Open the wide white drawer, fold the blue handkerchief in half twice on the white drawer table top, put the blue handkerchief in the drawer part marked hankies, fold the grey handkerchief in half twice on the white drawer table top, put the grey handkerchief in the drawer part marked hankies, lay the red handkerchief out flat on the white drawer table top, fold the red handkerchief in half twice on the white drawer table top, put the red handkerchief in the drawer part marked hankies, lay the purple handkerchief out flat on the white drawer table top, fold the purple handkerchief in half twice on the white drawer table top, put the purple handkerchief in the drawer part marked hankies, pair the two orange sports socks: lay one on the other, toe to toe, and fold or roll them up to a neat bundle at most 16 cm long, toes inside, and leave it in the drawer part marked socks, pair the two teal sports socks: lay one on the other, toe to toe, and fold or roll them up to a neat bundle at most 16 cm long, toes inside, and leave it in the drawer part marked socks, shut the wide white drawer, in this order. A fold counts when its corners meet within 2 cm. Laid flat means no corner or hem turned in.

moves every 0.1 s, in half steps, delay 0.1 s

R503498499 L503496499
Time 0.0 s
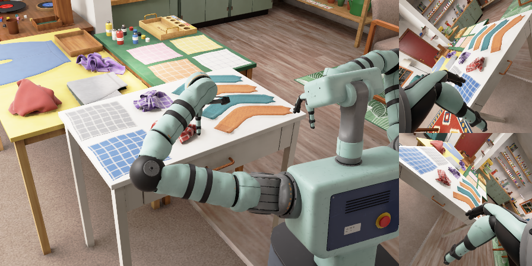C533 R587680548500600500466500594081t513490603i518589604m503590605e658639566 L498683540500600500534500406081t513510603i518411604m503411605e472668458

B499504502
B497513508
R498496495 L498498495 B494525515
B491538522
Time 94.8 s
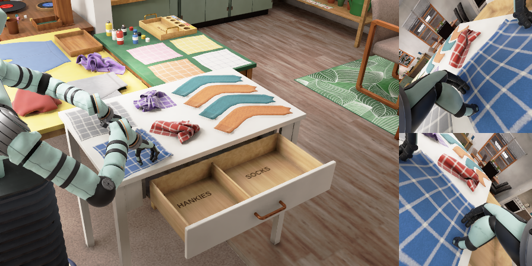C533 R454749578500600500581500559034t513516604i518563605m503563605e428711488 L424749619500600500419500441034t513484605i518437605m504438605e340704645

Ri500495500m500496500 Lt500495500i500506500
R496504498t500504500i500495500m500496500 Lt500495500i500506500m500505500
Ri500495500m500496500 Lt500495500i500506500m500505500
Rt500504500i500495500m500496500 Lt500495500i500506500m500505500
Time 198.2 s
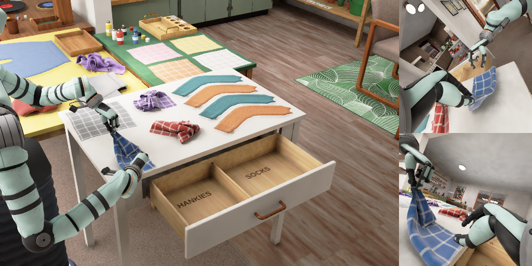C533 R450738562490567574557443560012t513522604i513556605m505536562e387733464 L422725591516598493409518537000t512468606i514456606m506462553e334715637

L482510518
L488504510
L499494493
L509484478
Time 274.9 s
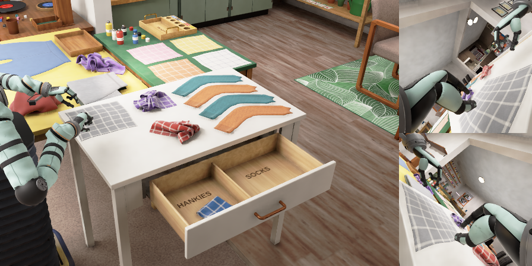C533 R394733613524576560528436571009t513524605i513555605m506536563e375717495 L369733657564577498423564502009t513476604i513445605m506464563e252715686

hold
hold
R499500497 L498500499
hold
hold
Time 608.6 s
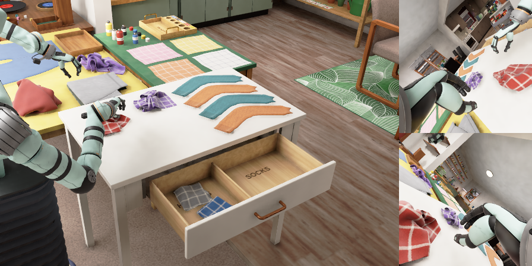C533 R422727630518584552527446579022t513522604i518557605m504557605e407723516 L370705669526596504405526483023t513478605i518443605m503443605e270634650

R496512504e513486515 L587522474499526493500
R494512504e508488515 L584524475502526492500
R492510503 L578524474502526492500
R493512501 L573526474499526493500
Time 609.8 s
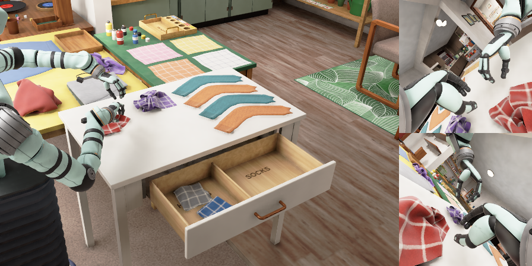C533 R420735634518584552527446579022t513522604i518557605m504557605e405723518 L418724656536592483415539536023t513478605i518443605m503443605e309686661

R494518499 L538554483502512496500
R494518499 L532552485502512496500
R496520500 L520546487502512496500
R496520498 L509538491501510498500
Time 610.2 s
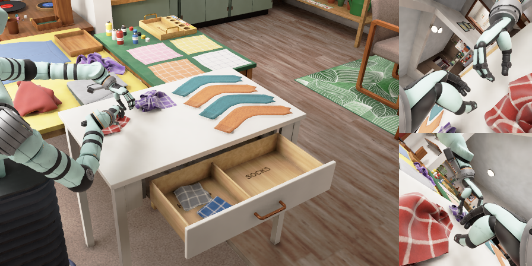C533 R419740635518584552527445579022t513522604i518557605m504557605e403724518 L428737653536591479421542546023t513478605i518443605m503443605e323698654

R496520496 L503532495e552514477
R496520494 L497528496e543510481
R497522496 L496524496e539510479
R497522496 L496522498e539510479
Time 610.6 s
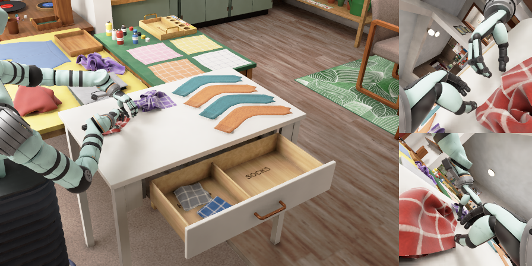C533 R419743635518584551527446579022t513522604i518557605m504557605e402725518 L429744652536591477423542548023t513478605i518443605m503443605e326700652

R497518496 L497516496e540508482
R497512496 L497508496e538504483
R497506496 Le537502485
Rt500498501
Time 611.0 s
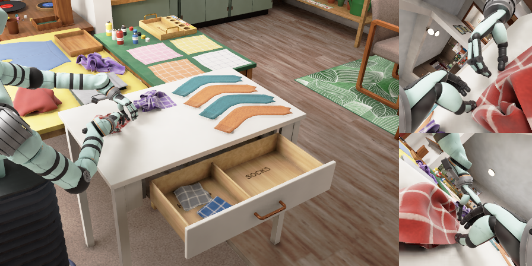C533 R419747635518584552527445579020t513524604i518557605m504557605e401725518 L429747652536591478423542548021t513476604i518443605m503443605e327701651

R499504497t500497501 L497502496t500502500
Rt500496501 Lt500503500
Rt500495501 L497502496
Rt500494501 Lt500504501
hold
Rt500493501 Lt500505501
R499504497
R505504494t499492501 Lt501505501
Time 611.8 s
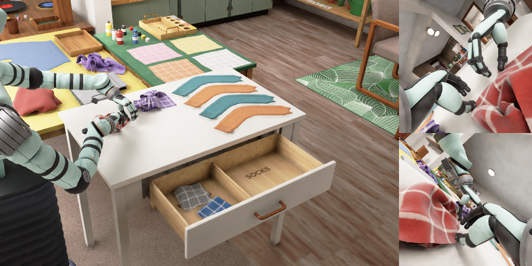C533 R419747635518584552527445579020t513525604i518557605m504557605e401725518 L429747652536591478423542548021t512476604i518443605m503443605e327702651

R513504487
R521504479 Lt501506501
R526504475t498492502
R529504474t498491502 Lt501506502
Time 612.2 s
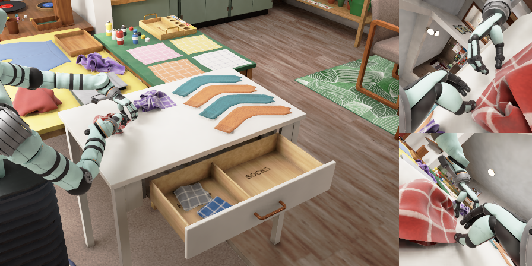C533 R422747632518584552527445579021t514524604i518557605m504557605e403725516 L429747652536591478423542548021t513477604i518443605m503443605e327702651

R529506474 Lt501506502
R529506474 Lt501507502
R529506474t497490501
R529506474 L497504496500500500500
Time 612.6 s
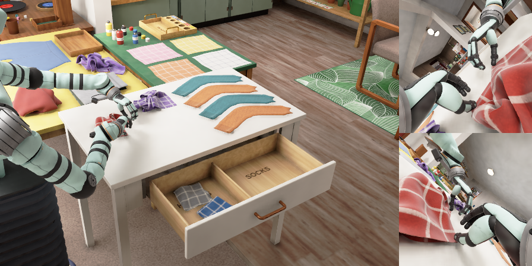C533 R428747627518584552527445579020t514524605i518557605m504557605e408724511 L429747652536591478423542548021t513477605i518443605m503443605e327701651

R529506474
R529506474t496490500
R527506473 Lt501508500
R528506471t496490500
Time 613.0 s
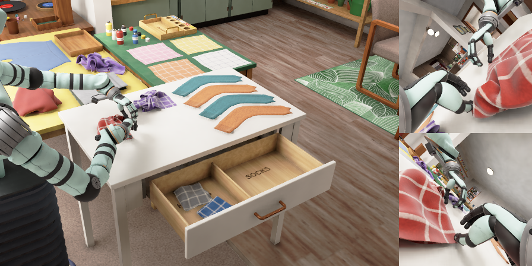C533 R435747622518584552527445579022t513522604i518557605m504557605e413723505 L429747652536591478423542549021t513477605i518443605m503443605e327701651

R528506471t497490501
R527506473
R525506472
R525506472
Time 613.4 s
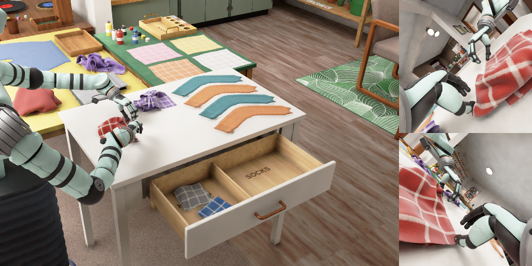C533 R440747617518584552527445579023t512522604i518557605m504557605e416721502 L429747652536591478424542549022t513478604i518443605m503443605e327702651

R525508472t498491501e532474494
R525508472
R525508472
R521508477 Lt501508502
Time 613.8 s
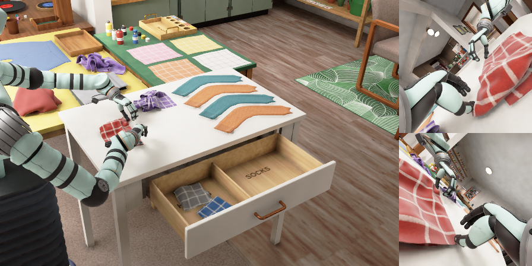C533 R446747612518584552527445579023t512522604i518557605m504557605e421719496 L429747652536591478424542549022t513478604i518443605m503443605e327702651

R513506482t498491501
R505506489
Rt499492502
hold
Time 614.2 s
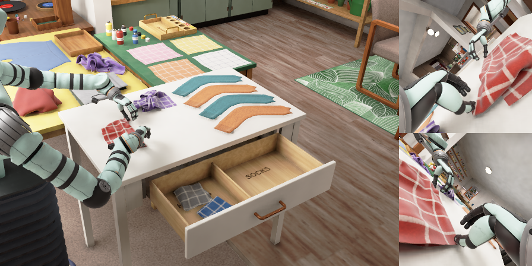C533 R449746609518584552527445579022t512522605i518557605m504557605e423717493 L429747652536591478424542549022t512478605i518443605m503443605e327701651

hold
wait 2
R507508490t499492500
R516508481
R520508479t498491500
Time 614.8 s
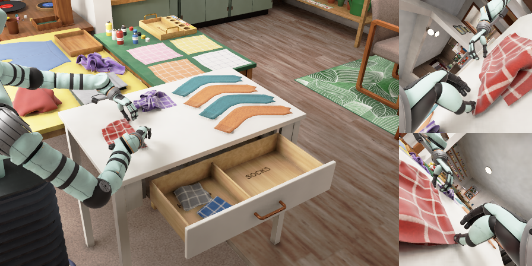C533 R450747608518584552527445579022t513522605i518557605m504557605e423717493 L429747652536591478424542549022t513478605i518443605m503443605e327701651

R520506479
R520506479 Lt501508500
R519506480
R512506486
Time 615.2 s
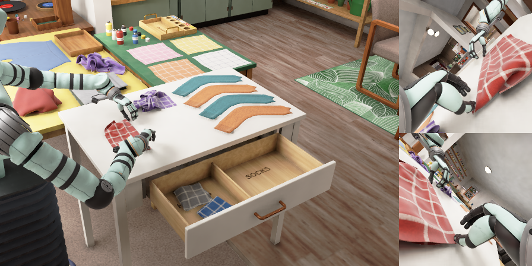C533 R455747603518584552527445579023t514522604i518557605m504557605e426713489 L429747652536591478423542549022t513478604i518443605m503443605e327702651

Rt497492501
hold
hold
L497496501t501508502
Rt497492501 L498488504
